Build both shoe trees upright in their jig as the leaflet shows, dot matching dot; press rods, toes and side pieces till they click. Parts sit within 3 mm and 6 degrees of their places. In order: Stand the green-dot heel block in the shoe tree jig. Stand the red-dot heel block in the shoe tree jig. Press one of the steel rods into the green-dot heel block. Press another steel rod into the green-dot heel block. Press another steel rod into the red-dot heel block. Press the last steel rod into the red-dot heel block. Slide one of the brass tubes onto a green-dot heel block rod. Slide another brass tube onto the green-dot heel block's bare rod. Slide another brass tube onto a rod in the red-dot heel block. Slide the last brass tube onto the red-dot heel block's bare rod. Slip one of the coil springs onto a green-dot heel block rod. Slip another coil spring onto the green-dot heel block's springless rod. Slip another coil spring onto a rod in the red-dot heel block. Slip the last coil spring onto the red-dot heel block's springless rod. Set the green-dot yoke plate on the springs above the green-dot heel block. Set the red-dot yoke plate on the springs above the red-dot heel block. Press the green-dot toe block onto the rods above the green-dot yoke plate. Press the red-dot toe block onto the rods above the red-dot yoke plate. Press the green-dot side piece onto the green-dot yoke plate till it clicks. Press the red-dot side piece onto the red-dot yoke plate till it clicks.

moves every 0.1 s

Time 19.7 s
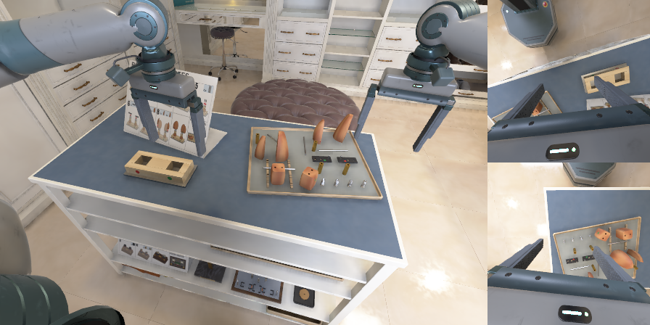C542 R592591371500600500408500540128e624535292 L459588365500600500408500540128e379534340 E523542

R501499498 L501499498
R501497498 L500496498
R501490498e498493502 L500490499e502491502
R500481499e498483502 L500481499e502482502
R500473498e498475502 L501473499e502474502
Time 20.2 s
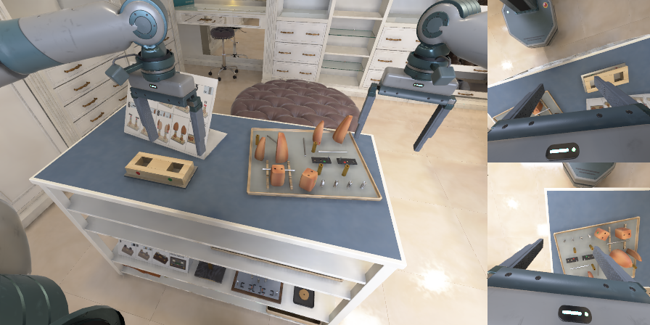C542 R592590371500600500408500540128e624535292 L459588365500600500408500540128e379534340 E523542

R500469498e497472502 L501468498e503471502
R501467498e497472502 L501466498e503471502
R501469499e497473502 L501469498e503472502
R501472499e498474502 L501472499e502474502
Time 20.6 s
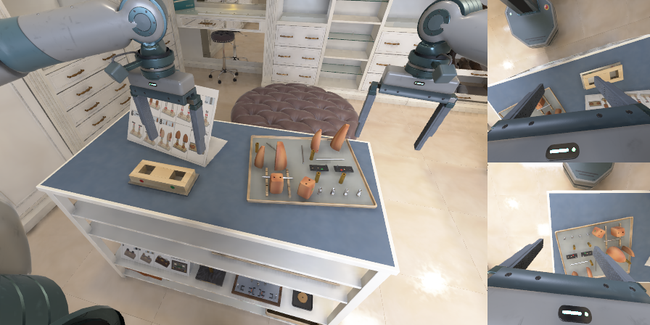C542 R592589371500600500408500540128e624533293 L459587365500600500408500540128e379533340 E523542

R500476498e498476502 L500476499e501475502
R500483498e499482502 L500483498e501481501
hold
hold
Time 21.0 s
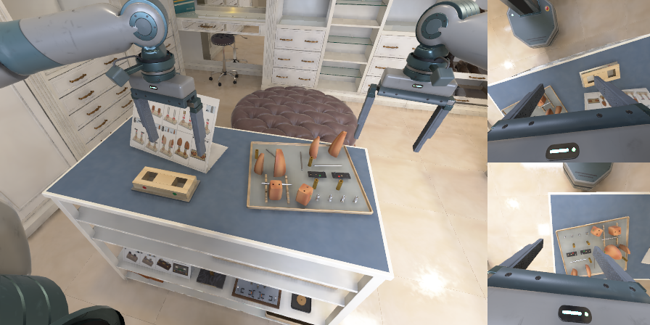C542 R592591371500600500408500540128e624535293 L459588365500600500408500540128e379535340 E523542

L501499499
hold
hold
hold
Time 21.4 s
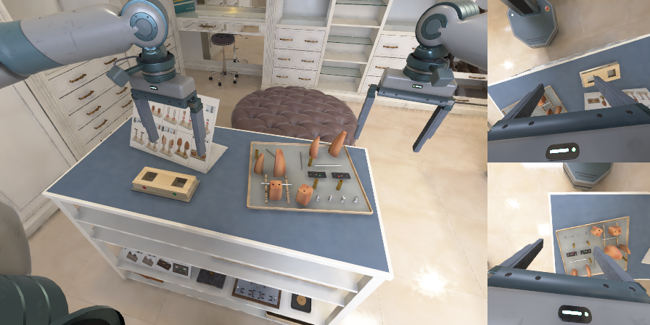C542 R592591371500600500408500540128e624535292 L459588365500600500408500540128e379535340 E523542

B501500502
B503501509
B506502519
B509503530
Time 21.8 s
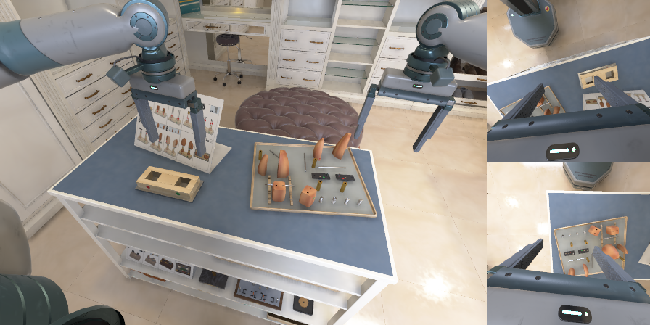C542 R591591371500600500408500540128e623535293 L459588365500600500408500540128e378535341 E523542

B512504541
B515506550
B517507558
B519507565
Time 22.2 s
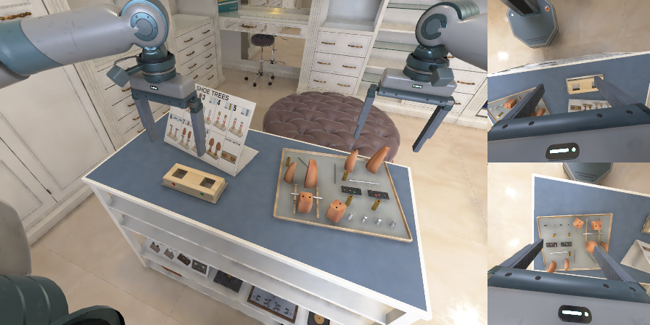C542 R591591371500600500408500540128e623535293 L459588365500600500408500540128e379535340 E523542

B521508571
B522508575
B523509577
B523509578
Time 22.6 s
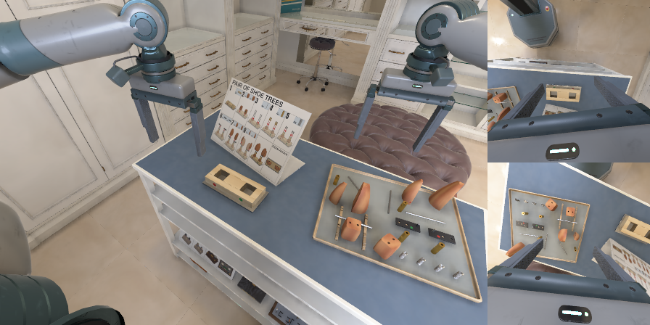C542 R591591371500600500408500540128e623535292 L459588365500600500408500540128e378535340 E523542

R500499498 B523509578
B522509576
B521509573
B520508567
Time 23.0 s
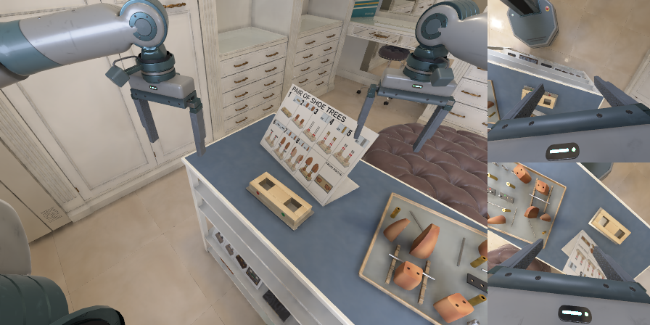C542 R591591371500600500408500540128e624535292 L459588365500600500408500540128e379535340 E523542

B518506560
B515505553
B513505544
B510504534
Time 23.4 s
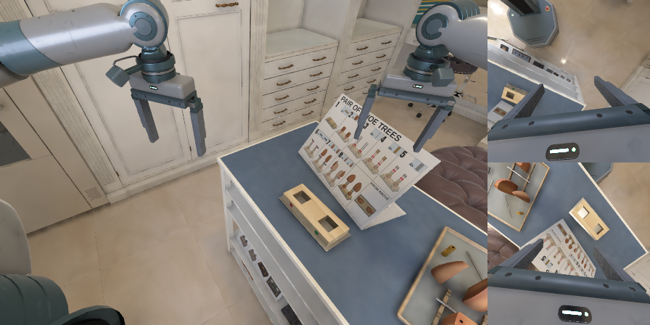C542 R592591370500600500408500540128e624535292 L459588365500600500408500540128e379535340 E523542

B507502524
B504501513
hold
hold
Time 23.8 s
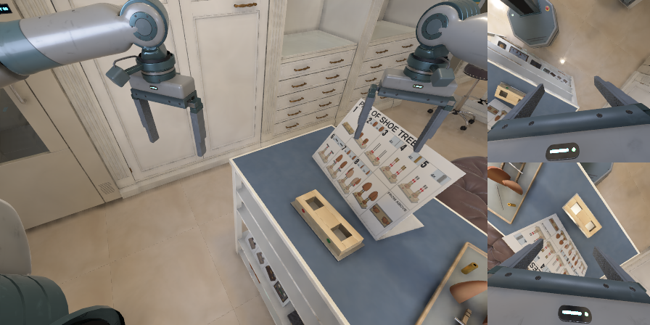C542 R592591370500600500408500540128e624535292 L459588365500600500408500540128e379535340 E523542

hold
hold
hold
E498500
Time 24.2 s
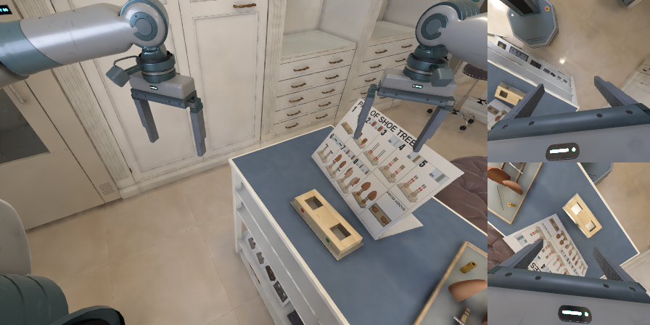C542 R591591371500600500408500540128e624535293 L459588365500600500408500540128e379535340 E523542

R501499498 E482502
E453504
E419507
E392509
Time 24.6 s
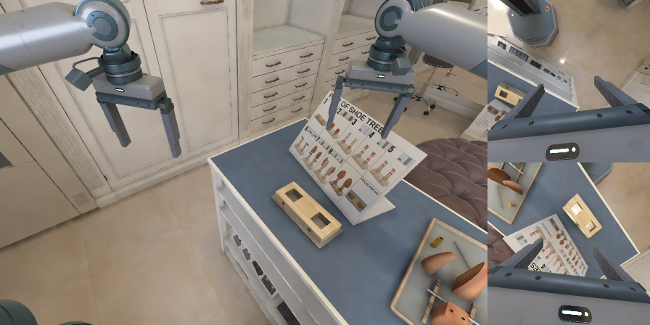C543 R568591384500600500403500524128e613535312 L438588357500600500403500524128e363534320 E514543

E381510
E388510
E412508
E446504
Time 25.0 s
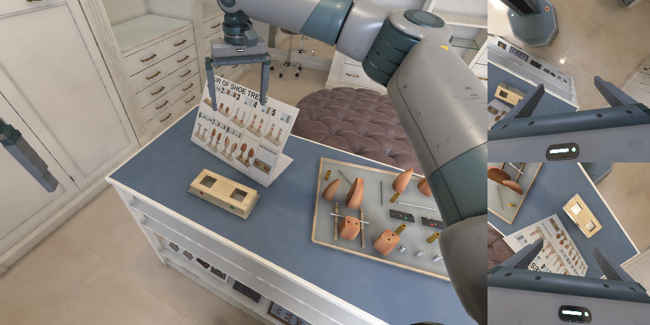C546 R490590399500600500403500477128e563534356 L387587315500600500403500477128e338534247 E486546

hold
hold
hold
hold
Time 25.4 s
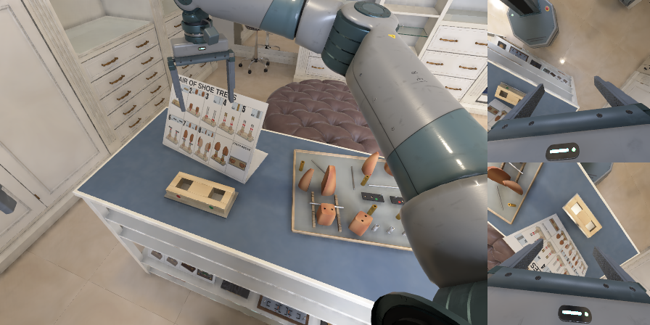C546 R475590397500600500405500468128e551534361 L380587305500600500405500468128e337534232 E481546

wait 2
R502492499
R502484499
R501474499
R501470499
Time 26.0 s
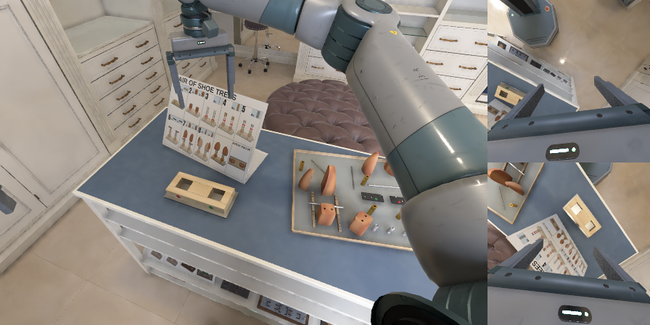C546 R475585397500600500405500468128e551532361 L380587305500600500405500468128e337534232 E481546

R501472499
R502478498
R502487499
R502494499
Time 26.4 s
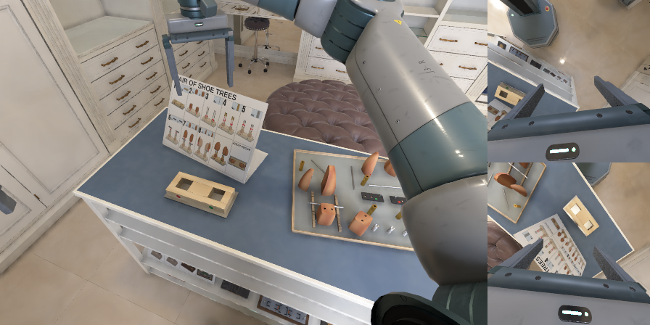C546 R475577398500600500405500468128e549528360 L380587305500600500405500468128e337534232 E481546

hold
hold
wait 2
R502498498
hold
